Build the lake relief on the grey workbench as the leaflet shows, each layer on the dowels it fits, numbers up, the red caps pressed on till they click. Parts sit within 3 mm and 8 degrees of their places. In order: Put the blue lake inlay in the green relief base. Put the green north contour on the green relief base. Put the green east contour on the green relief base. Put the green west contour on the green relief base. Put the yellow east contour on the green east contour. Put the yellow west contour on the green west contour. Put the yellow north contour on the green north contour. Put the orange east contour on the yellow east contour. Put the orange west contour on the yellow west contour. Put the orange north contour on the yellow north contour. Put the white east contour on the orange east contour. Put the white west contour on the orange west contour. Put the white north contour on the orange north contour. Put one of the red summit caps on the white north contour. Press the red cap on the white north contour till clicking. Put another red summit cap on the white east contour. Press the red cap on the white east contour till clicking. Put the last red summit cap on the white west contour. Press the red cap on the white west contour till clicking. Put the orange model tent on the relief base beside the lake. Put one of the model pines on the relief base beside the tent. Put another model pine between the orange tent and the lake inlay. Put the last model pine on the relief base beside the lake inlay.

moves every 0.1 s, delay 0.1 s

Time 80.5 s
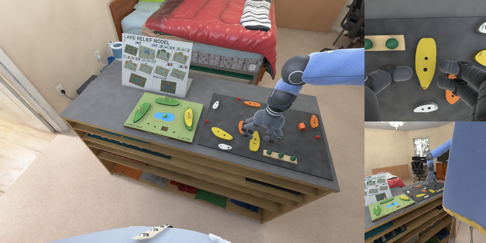C551 R586669357500600500408500540042t500467659i515532660m485532660e666531306

R498517500
R498514500
R499509499
hold
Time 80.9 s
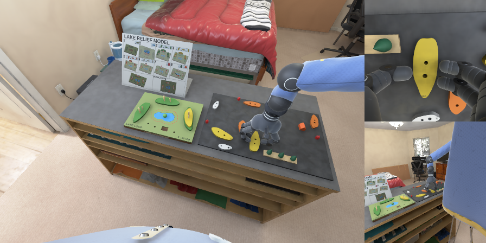C551 R586676357500600500408500540042t500467659i515532660m485532660e665536307

hold
hold
hold
Rt500505500i500495500m500496500
Rt500506500m500495500
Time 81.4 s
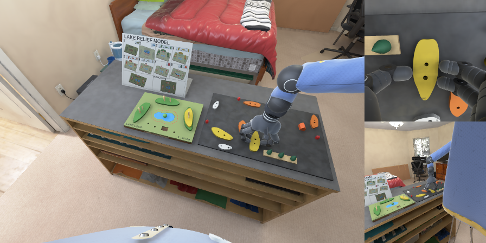C551 R586676357500600500408500540041t500467659i515532660m485531660e665537307

Ri500495500m500495500
Rt500499500i500499500m500499500
Rt500501498i500498499m500499499
Rt500502498m500498499
Rt500503498i500497499m500498499
hold
Rt500504498m500497499
Rt500505498i500496499
Rm500496499
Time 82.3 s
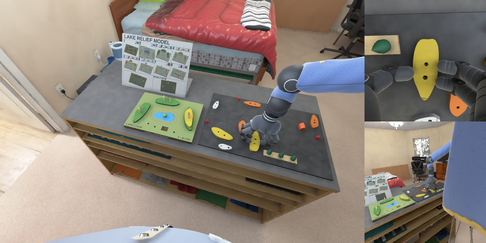C551 R586676357500600500408500540035t500470659i515528660m485528660e665537307

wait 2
R499492499e501494498
R498483500500498500500e502489496
R494473501500491500500e500484497
R491468502500484500500e497481499
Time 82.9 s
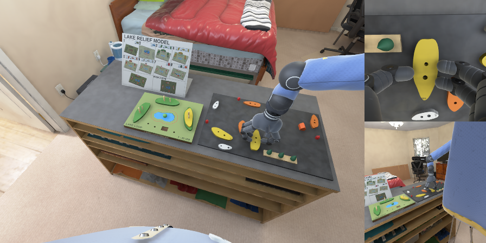C551 R586673357500600500408500539035t500470659i515528660m485528660e665534307

R485468504500481500500e494480503
R480471505500480500500e488482509
R474477507500480499500e483484516
R471481509500481499500e480486519
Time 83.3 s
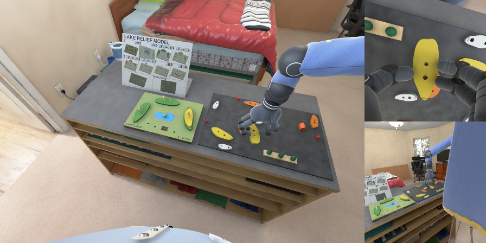C551 R579659360500600501401499510035t500470659i515528660m485528660e662526309

R468486510499481500500
R467489510499480500500
R466493510500480500500
R466496509500481500500e474495523
